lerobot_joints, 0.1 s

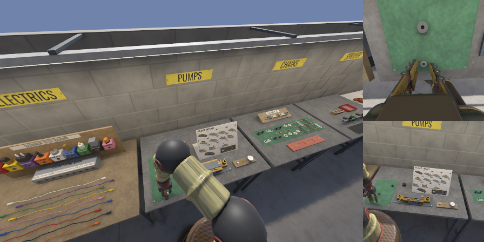R joints -47 26 47 95 1 11 25, 341 329 42, 0 0 -100, 35 -94 0, 34. Torso joints 415. Base. Camera 58 203 1057, 72 4 -69, 7 -100 0
{"j1.pos": -46.6, "j2.pos": 25.9, "j3.pos": 47.4, "j4.pos": 95.2, "j5.pos": 0.5, "j6.pos": 11.3, "j7.pos": 25.4, "grip.pos": 26, "t1.pos": 414.9, "forward.pos": 0.0, "left.pos": 0.0, "turn_left.pos": 0.0}

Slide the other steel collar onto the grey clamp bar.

{"j1.pos": -46.5, "j2.pos": 27.7, "j3.pos": 47.8, "j4.pos": 93.9, "j5.pos": 0.7, "j6.pos": 10.4, "j7.pos": 25.2, "grip.pos": 26, "t1.pos": 414.8, "forward.pos": 0.0, "left.pos": 0.0, "turn_left.pos": 0.0}
